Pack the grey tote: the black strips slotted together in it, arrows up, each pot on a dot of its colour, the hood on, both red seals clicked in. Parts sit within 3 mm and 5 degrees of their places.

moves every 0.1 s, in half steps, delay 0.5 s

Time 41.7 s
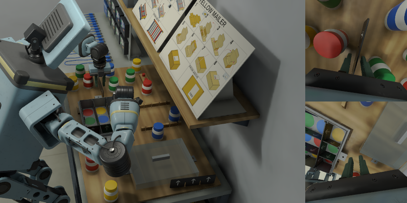C538 R488771535500600501584500446018e485729458 L449793649499600500596501528028e383738687

L500476500
L500448500500502500500
L500428494500512500500e506460497
L501426490500524500500e508456494
L501434484500530500500
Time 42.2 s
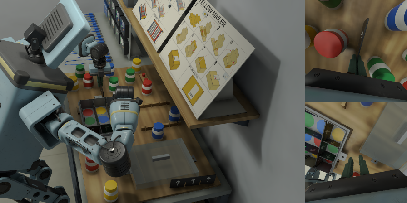C538 R488771535500600501584500446018e485729458 L449793649499600500596500529002e383738687

L503450480500534500500
L504462473500536500500
L503468469500536500500
L506472463500536500500
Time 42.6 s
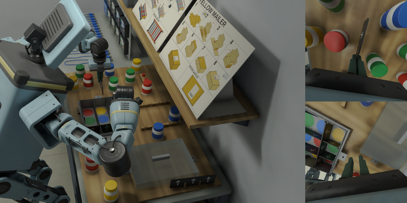C538 R488771535500600501584500446018e485729458 L449782648500600500597500523002e383730686

L506480460500536500500
L507486456500536500500
L507492456500534500500
L507496453500536500500
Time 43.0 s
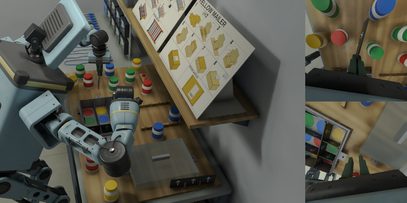C538 R488771535500600501584500445018e485729458 L450771643500600500600500497002e387726684

L507500453500536500500e525492480
L505500455500536500500
L505500455500536500500
L507502453499534501500
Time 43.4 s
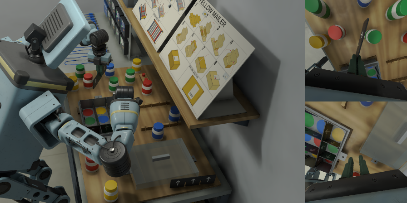C538 R488771535500600501584500446018e485729458 L451767634500600500595500470002e393725680

L508502455500534500500
L508502455500536500500
L505500455499536499500
L505502455499536499500
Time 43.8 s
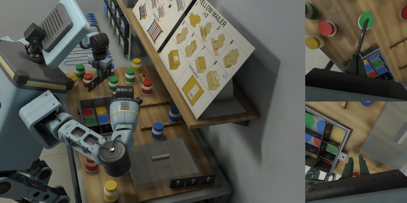C538 R488771535500600501584500446018e485728458 L453767624500600500583501445002e399724675

L507502453500534500500
L508504452500534500500
L508506449500536500500
L508514446500530500500e530500462
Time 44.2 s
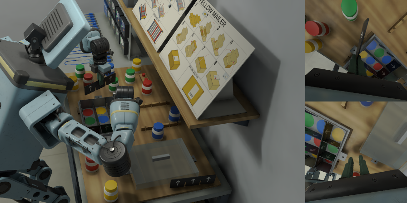C538 R488771535500600501584500446018e485728458 L454767614499600500566501425002e405725670

L507520445500522500500
L506524460500514500500
L503524480
L501518496
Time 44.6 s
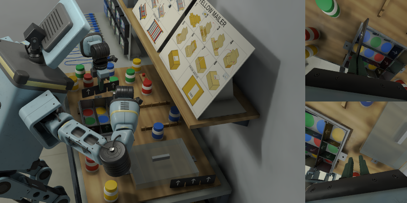C538 R488771535500600501584500446018e485728458 L456768604500600500543500410002e411726663

L500512500
L500506500
hold
L500500500
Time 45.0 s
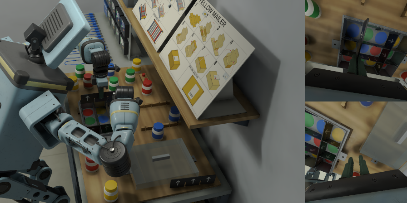C538 R488771535500600501584500446018e485728458 L457772594499600501529501404002e415727657

hold
hold
L497502503499500504500
L497504506496500510500
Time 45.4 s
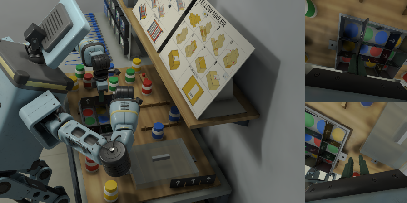C538 R488771535500600501584500446018e485728458 L457774594499600500529501404002e415728657

L501510504496498513500
L503516503497500511500
L504516501499500507500
L504512501499500501500
L503512503503498494500
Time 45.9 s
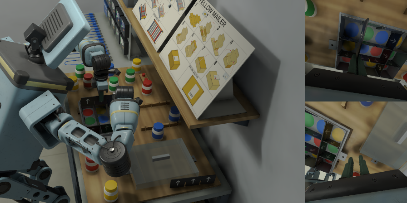C538 R488771535500600501584500446018e485728458 L457775594496600499529500404002e415729657

L500514500503500489500
L497524500504500487500
L497532500504498490500
L499540501503500494500
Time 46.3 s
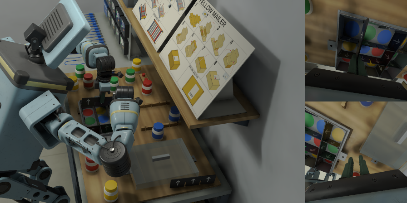C538 R488771535500600501584500445018e485728458 L458778595491600497529500404002e416732656

L499542501e497516506
L499536501
L499526501
L501516501
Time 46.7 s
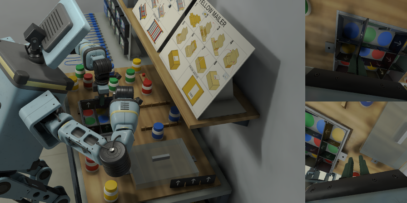C538 R488771535500600501584500446018e485728458 L458783594499600500529500404002e415734658

L501512501
hold
hold
hold
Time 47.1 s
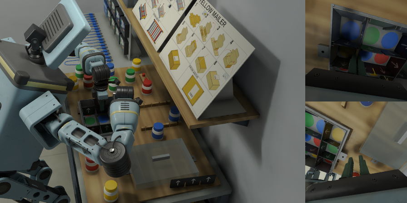C538 R488771535500600501584500445018e485729458 L457791594500600500529500404002e415737658

L499500501500500500516
hold
hold
hold
hold
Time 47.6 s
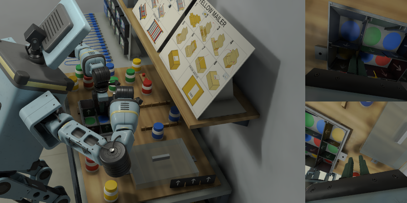C538 R488771535500600501584500446018e485729458 L457792594500600500529500404002e415738658

hold
R523500489500502500500 L500482500
R547502476500504500500 L500466500
R568502463501514501500 L501460499
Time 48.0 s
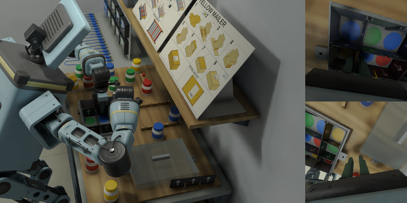C538 R488771535500600501584500446018e485729458 L457792595500600500529500404018e415738658

R585502454500524500500 L499460499
R592502450500530500500 L494458506
R593502452500534500500 L486460517
R592502453499534499500 L463470540e470480538
R593502452499536499500 L444480560e449486562
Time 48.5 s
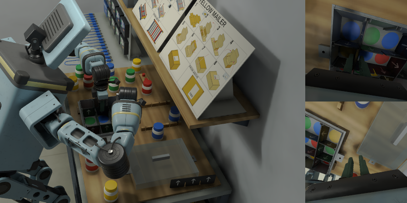C538 R495771532500600501582501443018e482731455 L457787595500600500529500404018e415735658

R590502452499536499500 L431488572e434498575
R590502452499536499500 L427494577e425504575
R592502453499534499500e517488520 L427496577e421502568
R593502452499534499500 L428494578e413502565
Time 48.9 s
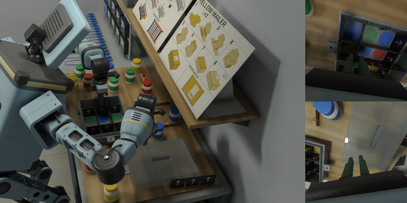C538 R515772521500600502567502426018e480732452 L455779597500600500529500404018e412730663

R593500452499534499500 L428494578e408504558
R588502454499530499500 L427496577501500501500e403502553
R576500463499520499500 L427494577e396502546
R558500470499510499500 L428494578e388502539
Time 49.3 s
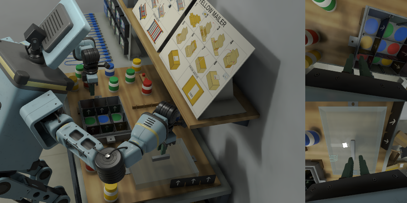C538 R535772510500600501545501411018e482731455 L440776613500600500529500404018e396730678

R538500481 L428494578
R523500491 L428494575
R513498496 L434494570
R507498499 L445494558
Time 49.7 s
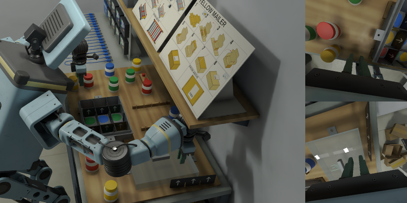C538 R554773500500600501523501403018e488729462 L424775630500600500529500404018e374731690

R504500499500502500500 L461496540
L476498524
L492500511
hold
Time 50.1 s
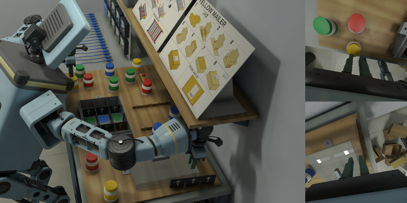C538 R561773496500600501521501402018e491728466 L408773646500600500529500404018e348732696

L500500500
hold
R500504497
R506518486
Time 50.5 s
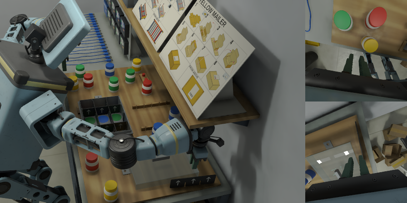C538 R562772496500600501520501402018e491728466 L401773654500600500529500404018e338733695

R513538473
R513556476
R508566483
R503560492
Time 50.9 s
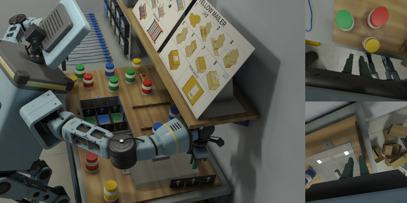C538 R562773496500600501520501402018e491728466 L401773654499600500529500404018e338733695

R501544499
R500528500
R500516500
hold
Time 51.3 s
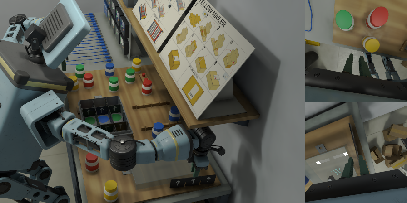C538 R565784491500600501520501402018e491731466 L401773654499600500529500404018e338733695

hold
R501500501500500500482
hold
hold
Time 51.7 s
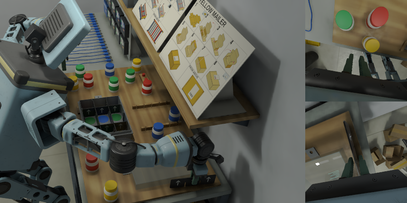C538 R565791491500600501520501402018e491733466 L401773654499600500529500404018e338733695

hold
hold
hold
R500474500
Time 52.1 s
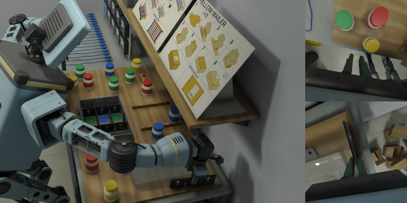C538 R565791491500600501520501402003e491733466 L401773654499600500529500404018e338733695

R496448504
R479432518
R461432534
R441448551500498500500
R428470561e477496475
R422486567501498501500e482498479
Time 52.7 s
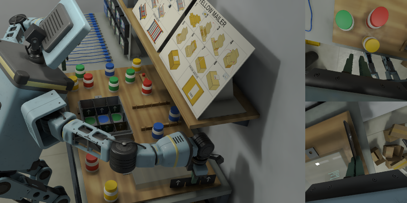C538 R565788491500600501520501402002e491732466 L401773654499600500529500404018e338733695

R421494571501498501500e486502486
R420498570e491504492
R420496570501496501500e496500499
R420496570e500494503
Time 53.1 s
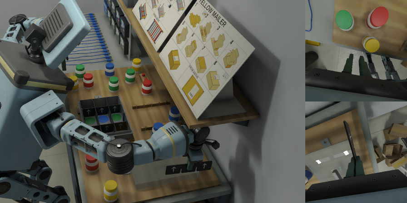C538 R555775499501600501521500402002e487730460 L401773654499600500529500404018e338732695

R421496571501498501500
R421496571501498501500
R421498571500496503500
R421496571
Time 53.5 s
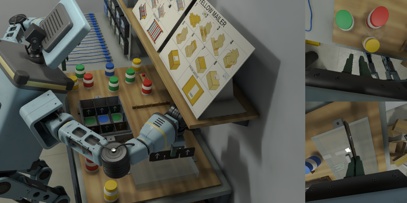C538 R537773514501600501522501402002e485730458 L401773654499600500529500404018e338733695

R420496570500498500500
R421496568500498500500e524480541
R421496568501496501500e526472548
R422494570
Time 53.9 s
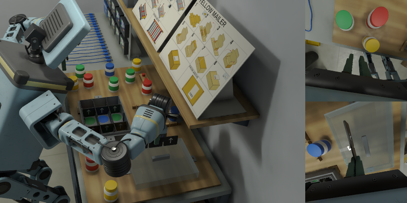C538 R520772530501600501524501403002e487729461 L401773654499600500529500404018e338732695

R421494571501498501500
R421496571500498500500
R422496570500498500500
R422496570e522468592
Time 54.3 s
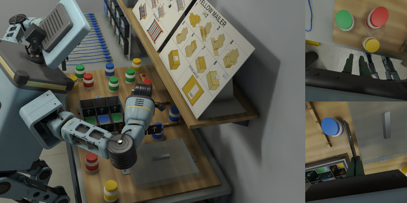C538 R502772545501600501526500403002e492724469 L401773654499600500529500404018e338733695

R421496568501498501500e514466596
R427498562
R441502554500498500500
R461506537
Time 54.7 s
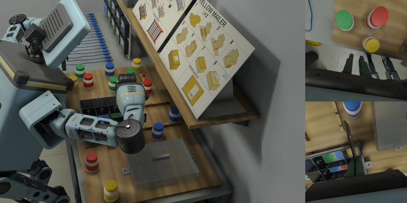C538 R485771560501600501528501404002e499719486 L401773654499600500529500404018e338733695

R477510520
R490510507501500501500
R499508501
hold
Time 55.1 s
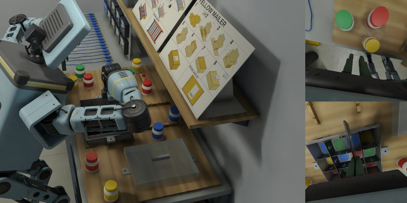C538 R468770574500600501529501404002e502713506 L401773654499600500529500404018e338733695

R500502500
hold
hold
hold
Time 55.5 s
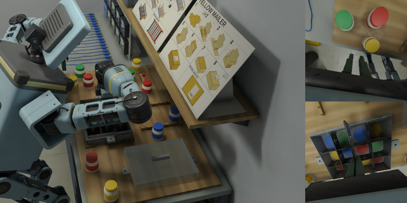C538 R464772578500600501529501404002e502714510 L401773654499600500529500404018e338733695

R497504503501500496500
R492510506504500490500
R492516503504500487500
R494518500503500489500
R494514497501500493500e499496510
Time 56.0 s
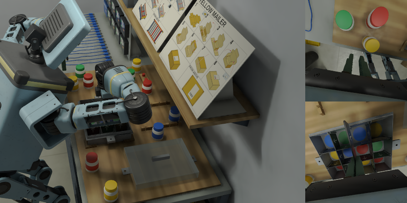C538 R464773578500600501529501404002e502714510 L401773654499600500529500404018e338733695

R494512497e499498507
R497512500499500504500e501506501
R500516500497500511500e504516493
R500524500497500514500e504520493
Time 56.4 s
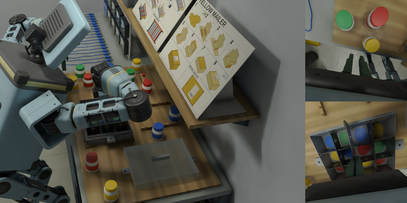C538 R463776579508600503529501404002e502714513 L401773654499600500529500404018e338733695

R500534500496500513500
R500540500
R500544500
R499534499
